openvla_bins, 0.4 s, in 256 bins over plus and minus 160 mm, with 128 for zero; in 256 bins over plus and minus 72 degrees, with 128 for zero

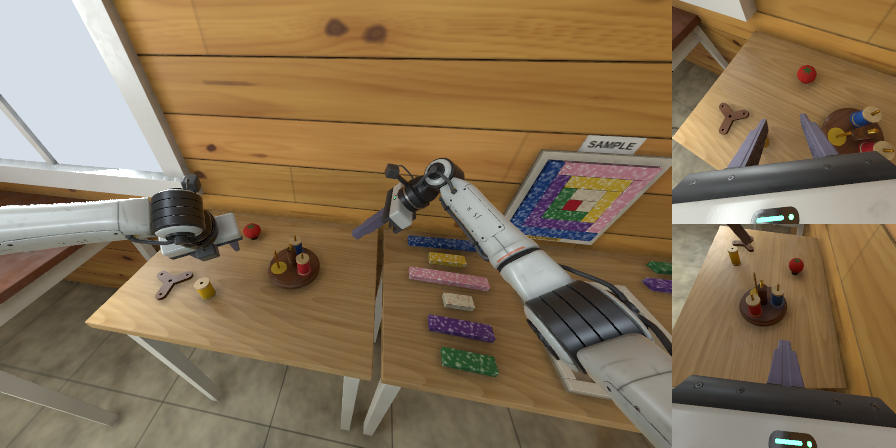R 60 25 628, -62 47 62, 26 -62 74, 0. L -287 65 568, -23 30 92, 90 -28 32, 60. Base. Camera 542, 0 -77 -64

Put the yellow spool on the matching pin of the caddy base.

128 128 128 128 128 128 0 95 159 110 127 109 111 120 128 128 128
